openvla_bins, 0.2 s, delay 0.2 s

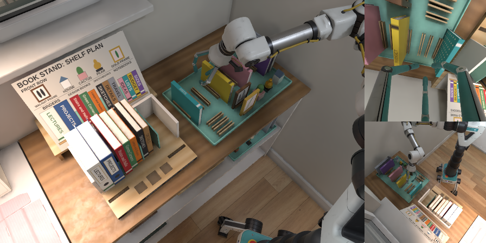R 78 -186 1070, -34 27 90, -87 29 -41, 40, tips 0 -26 200, 23 13 199, -23 13 199. Base. Camera 1007, 0 -52 -85

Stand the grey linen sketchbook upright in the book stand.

146 100 148 126 131 119 59 128 128 128 128 128 128 128 128 128 128 128 128
